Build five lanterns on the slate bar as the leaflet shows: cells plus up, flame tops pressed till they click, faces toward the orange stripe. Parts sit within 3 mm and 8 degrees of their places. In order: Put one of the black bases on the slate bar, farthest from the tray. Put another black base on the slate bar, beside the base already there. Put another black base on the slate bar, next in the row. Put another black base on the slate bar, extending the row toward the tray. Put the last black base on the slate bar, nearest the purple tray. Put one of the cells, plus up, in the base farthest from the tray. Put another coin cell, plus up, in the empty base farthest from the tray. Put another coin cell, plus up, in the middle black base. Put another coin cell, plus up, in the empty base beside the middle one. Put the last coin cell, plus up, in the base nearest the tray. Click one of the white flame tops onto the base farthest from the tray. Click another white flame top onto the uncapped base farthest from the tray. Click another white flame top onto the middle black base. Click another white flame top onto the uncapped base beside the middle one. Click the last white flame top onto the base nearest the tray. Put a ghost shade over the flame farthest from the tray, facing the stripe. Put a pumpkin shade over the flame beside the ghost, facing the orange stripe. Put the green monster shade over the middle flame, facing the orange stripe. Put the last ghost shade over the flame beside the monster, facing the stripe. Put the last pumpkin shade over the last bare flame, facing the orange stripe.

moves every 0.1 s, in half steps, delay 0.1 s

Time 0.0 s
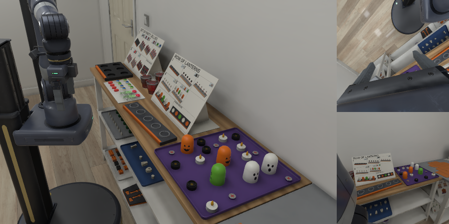C529 R420608453499600499496501600110e383542528

hold
B501498501
B503492503
B506483505
B508474508
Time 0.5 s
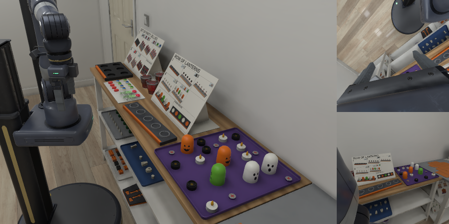C529 R421607452500600499495501600110e384542527

B511466510
B514460513
B516453515
B518448516
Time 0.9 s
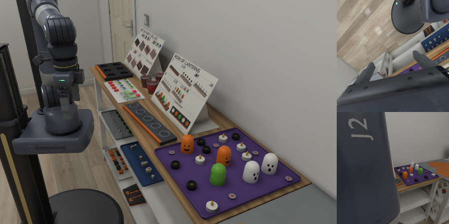C529 R432608436500600499491501600110e392542509

B520443518
B521439520
B522436520
B523435520
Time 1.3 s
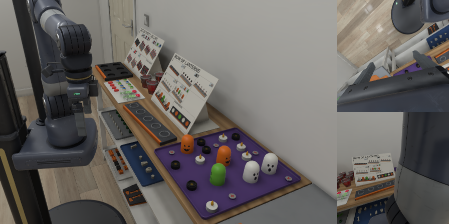C529 R446608417500600499486501599110e401542491

B524434521
B523435521
B522436521
B521439519
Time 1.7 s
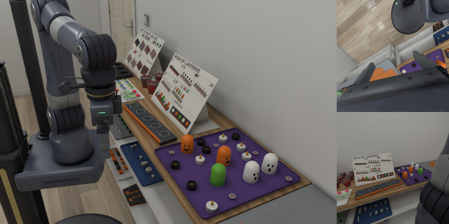C529 R465608394500600499480501598110e415542466

B520443518
B518448517
B515455514
B513462512
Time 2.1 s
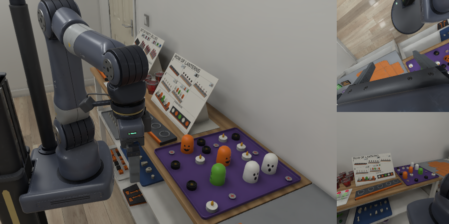C529 R484608374499600499474501597110e432542440

B511468510
B508476508
B505484505
B502493502
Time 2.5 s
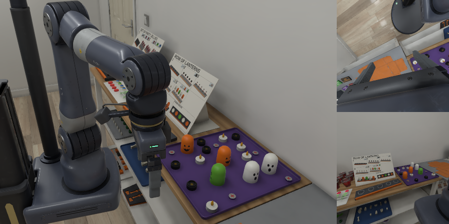C529 R492608366500600499472501596110e438542431

hold
hold
hold
hold
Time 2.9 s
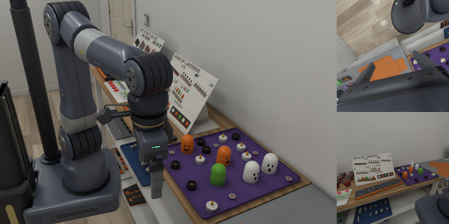C529 R492608367500600499472501596110e438542431

R504488509
R509476522
R519474548
R532480574
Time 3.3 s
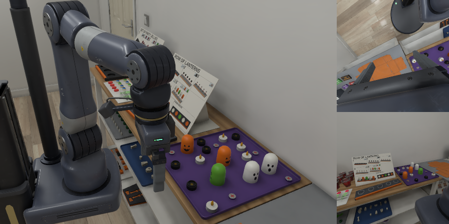C529 R494604372500600499472501596110e437542433

R539486590
R540490596
R541494598502502499500
R541496598503504501460
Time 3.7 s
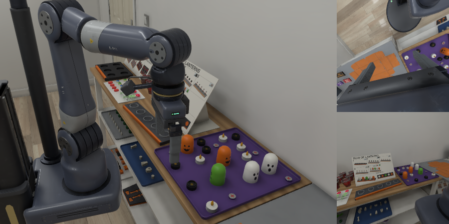C529 R503602392500600499473501596110e432542437

R541500598503502501460
R541506598502502499460
R540516596502502499460
R539530594502502499467
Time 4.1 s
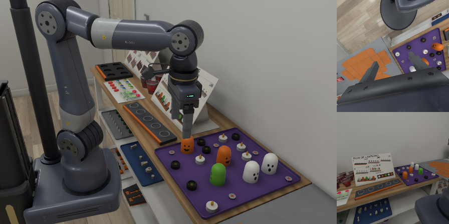C529 R512603413500600499474501597078e432542437

R537548584
R533562577502502499500
R528576566
R523584556502502499500
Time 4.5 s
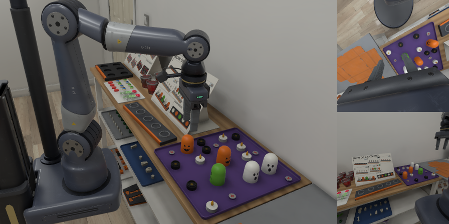C529 R518613428500600499475501597054e436542437

R517592545502502499500
R513598536502502499500
R511600526502502499500
R508602521
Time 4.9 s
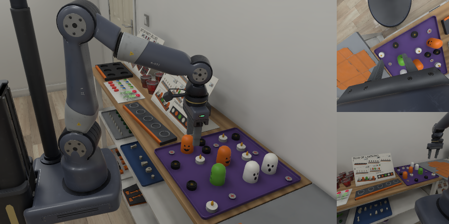C529 R522634437500600500477500597054e444542437

R505604515500502500500
R503602510499502498500
R503600505
R501592502502502499500
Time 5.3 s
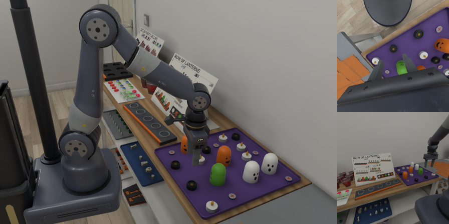C529 R524659440500600499478501597054e461546438

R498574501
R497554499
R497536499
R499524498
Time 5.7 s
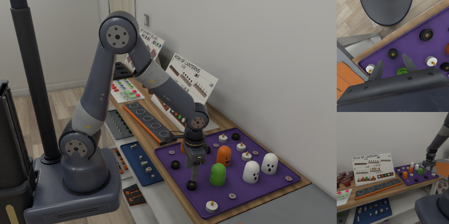C529 R524672441500600500478500598054e470550438

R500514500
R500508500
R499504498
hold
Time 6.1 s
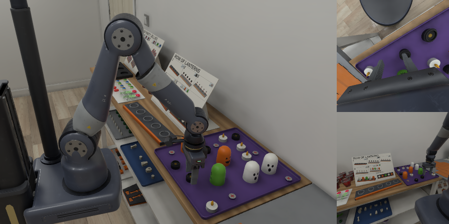C529 R524675441500600500478500598054e472550438

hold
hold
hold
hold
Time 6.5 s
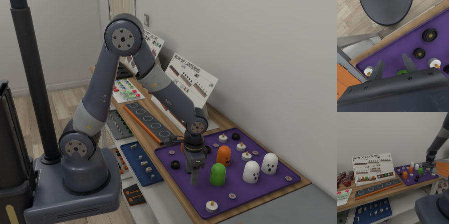C529 R524675441500600500478500598054e472551438

R500490509500498500500
R501482520499494498500
R501484524499478498500
R498492523500462500500
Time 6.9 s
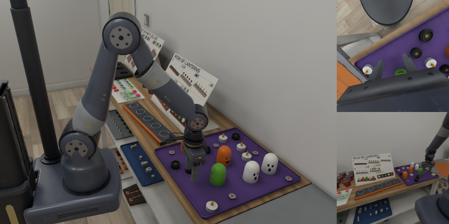C529 R524673443501600500474500597054e471550439

R501496524500448500500
R502496526500440500500
R500498527500436500500
R501498524500436500500
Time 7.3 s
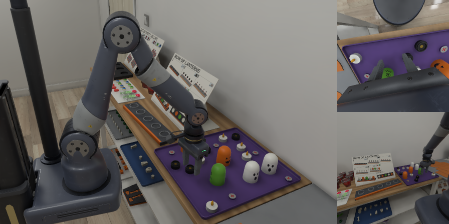C529 R524672449500600500438501579054e470550442

R501500524500438500500
R502502526500436500500
R500502527500436500500
R499504525500436500500
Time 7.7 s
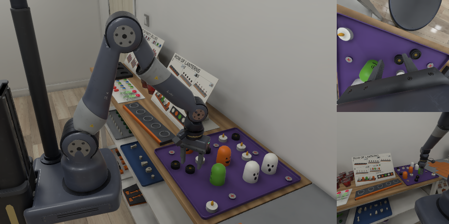C529 R525672455500600499406501535054e471550445

R500508522500438500500
R502510521500444500500
R501514520500460500500
R500520518502474499500
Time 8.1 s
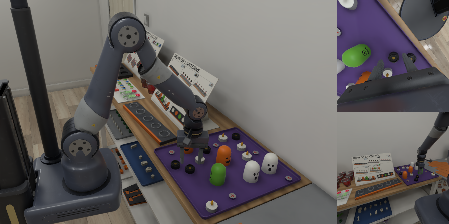C529 R525674460500600499400500498054e472551447

R499522512
R500520504500496500500
R500514500
R499510498
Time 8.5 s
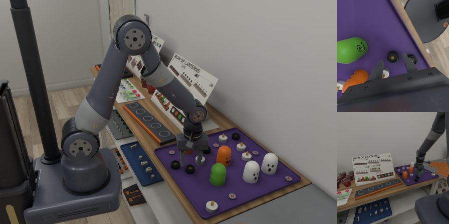C529 R525679462500600499401500489054e476553449

hold
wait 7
R499498498
hold
hold
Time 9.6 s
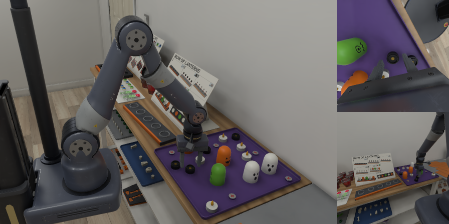C529 R525679462500600499401500489054e476554449

hold
R498496492500504500500
R499492485500506500500
R499494480499508498500
R500498482499508498500
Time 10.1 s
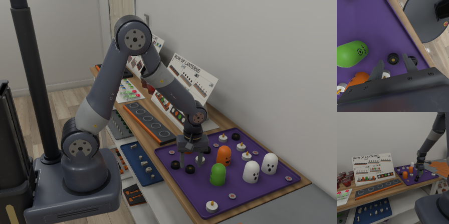C529 R525678460501600499400501492054e476553448

R499500485500506500500
R500502487
R499504489500502500500
R499504494
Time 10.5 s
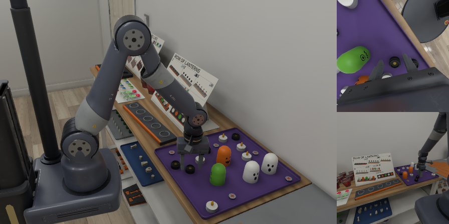C529 R525679457501600499400501496054e476553447

hold
hold
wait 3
R500496504500496500500
R499492512500490500500
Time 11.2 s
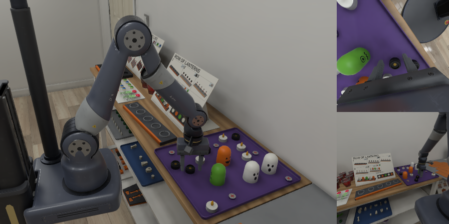C529 R525679457501600499400501496054e476553446

R499494516502480499500
R498498519502474499500
R499500516500476500500
R499500512500482500500
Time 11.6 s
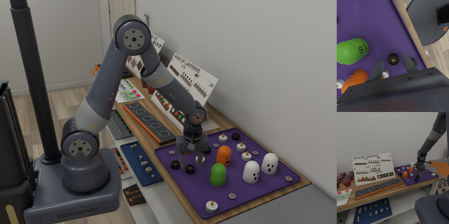C529 R525678461501600499402501479054e475553448

R500500509500488500500
R500500509500492500500
R499502507
R500504504
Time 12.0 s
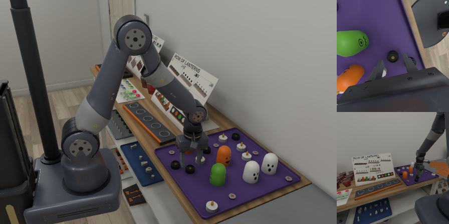C529 R525679463501600499404501473054e476553449

hold
hold
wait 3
R497514499
R497526499
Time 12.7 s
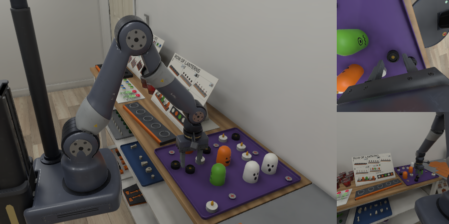C529 R525679463501600499404501473054e476554449

R500526500
R500516500
R497508499
hold
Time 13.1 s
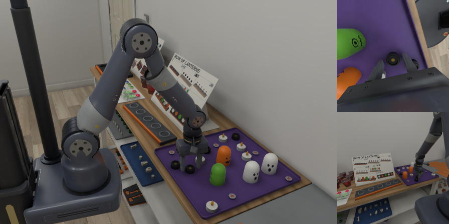C529 R525684463501600499404501473054e480556451

hold
R499498498500500500474
hold
R500500500
R500500500
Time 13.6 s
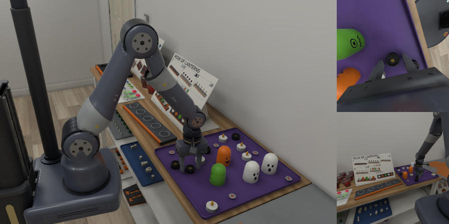C529 R525684463501600499404501473048e480556451

hold
hold
hold
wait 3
R498482501
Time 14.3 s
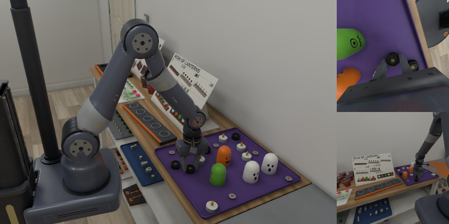C529 R525684463501600499404501473036e480556451

R494464505
R477450527
R458446550500504500500
R444454567500510500500
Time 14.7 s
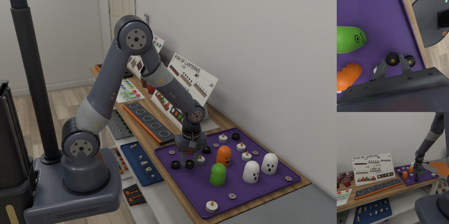C529 R522676467501600499404501473036e471551451

R438466577501516502500
R436476583501518502500
R435482585503520501500
R436486587503522501500
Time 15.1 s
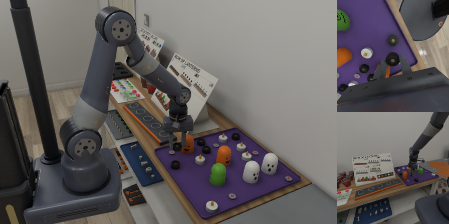C529 R511670482502600499401501483036e462548455

R438490588501524502500
R440492592501522502500
R440494592503522501500
R443496593503522501500
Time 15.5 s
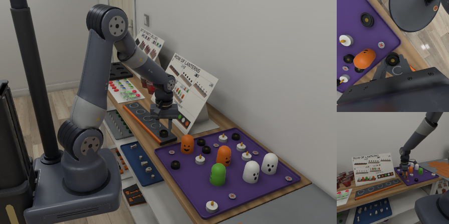C529 R496667504502600499400502502036e455548463

R445498592501522502500
R446500595501522502500
R447502597501524502500
R449502596503524501500
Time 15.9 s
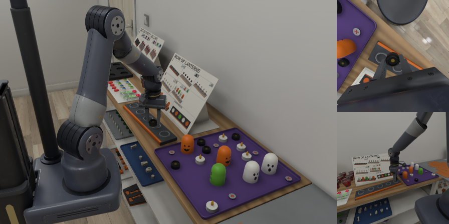C529 R485667522501600499401501516036e453550470

R452502597503522501500
R452502597501522502500
R454504598500522500500
R457504599502522499500
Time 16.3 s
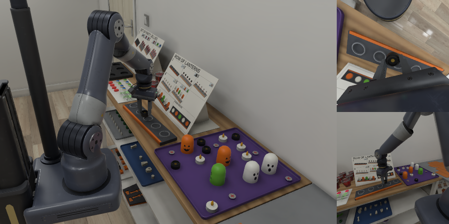C529 R475667544501600500406501533036e451556483

R459504598503522501500
R461506597503520501500
R462510599500518500500
R465514597500514500500
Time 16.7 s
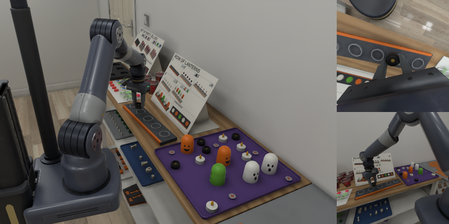C529 R466668566501600500412501548036e448565496

R469516591503510501500
R475518572
R483518551
R490518529
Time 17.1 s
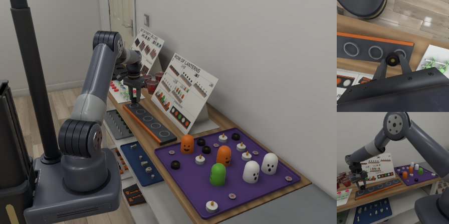C529 R459672587501600500416501555036e445581511

R495516513500500500500
R497512504
R500510500
hold
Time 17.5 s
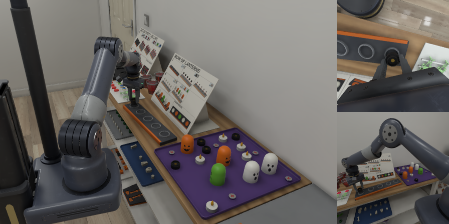C529 R457676590501600500416501555036e445585513

hold
hold
hold
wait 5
R499508494
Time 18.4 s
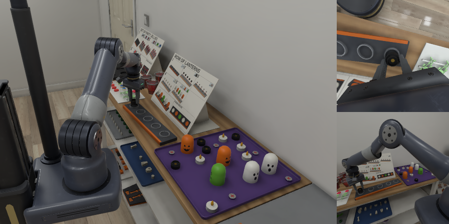C529 R458676590501600500416501555036e445585513

R498518492
R499518494
R500514496500502500500
hold
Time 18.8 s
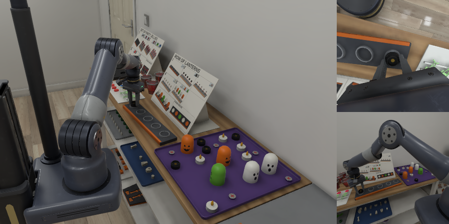C529 R458680589501600500416501555036e445585514

hold
R499498498
hold
R499498498500500500511
hold
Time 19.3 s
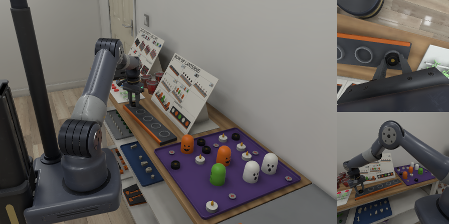C529 R457680589501600500417501555040e445585514

hold
hold
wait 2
R502484495
R506470486
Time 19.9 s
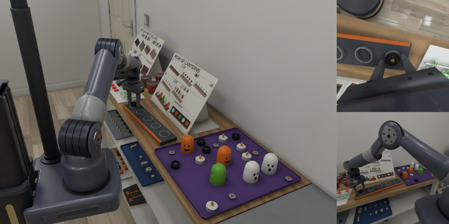C529 R457680589501600500417501555047e445586514

R516466461
R527472433
R538478414500502500500
R543486406500506500500
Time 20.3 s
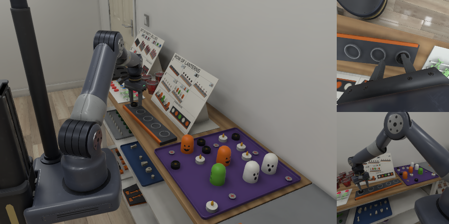C529 R462674579501600500417501556047e446577508

R544492403500506500500
R543494401500506500507
R543496401498508501500
R542498404497508499500
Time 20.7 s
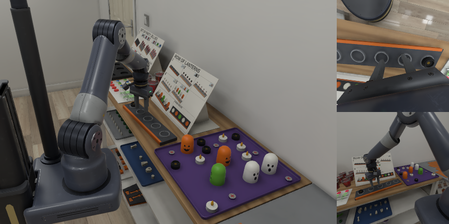C529 R471673558501600501420500559052e450565495

R544500403499506498500
R543498401500506500500
R543498401500508500500
R543498401497508499500
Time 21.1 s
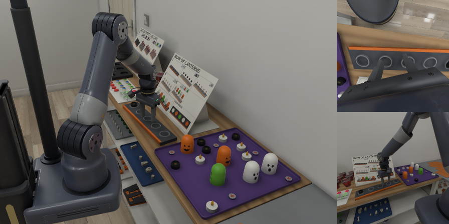C529 R482673534501600501423500564054e455555480

R544500403497506499500
R542500404500506500500
R542500404500508500500
R543500401500508500500
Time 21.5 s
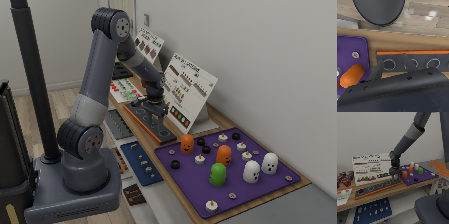C529 R491673513500600500427500568054e458551469

R545500400499506498500
R544500403499506498500
R543504406497506499500
R544506403498506501500
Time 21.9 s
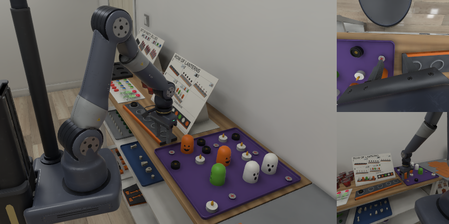C529 R499674494501600500430500571054e460549461

R543508406500504500500
R540510414499504498500
R533510431
R522510449
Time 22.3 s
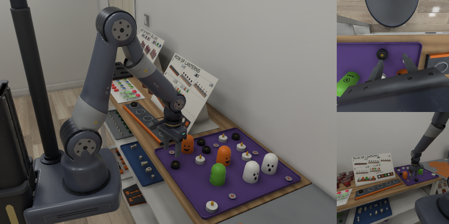C529 R509676474500600500432500574054e465549452

R514512469
R509512482
R505510491
R502508495
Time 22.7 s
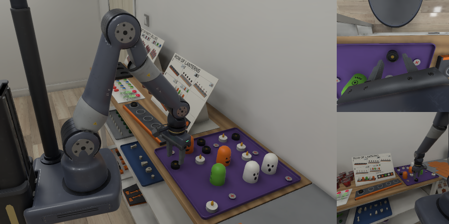C529 R511678469501600500432501574054e467550451

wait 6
R500500500
hold
hold
hold
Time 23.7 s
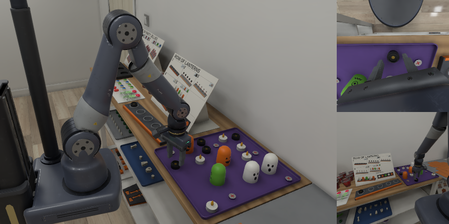C529 R511679469501600499432501574054e469550452

R500514500
R501526502
R501526502
R500518500
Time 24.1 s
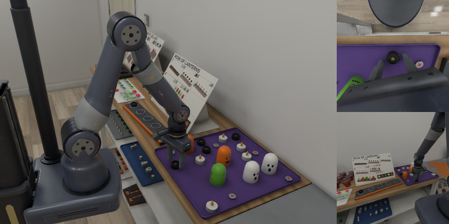C529 R511683469501600499432501574054e471552453

R499508498
hold
hold
R499498498500500500474
hold
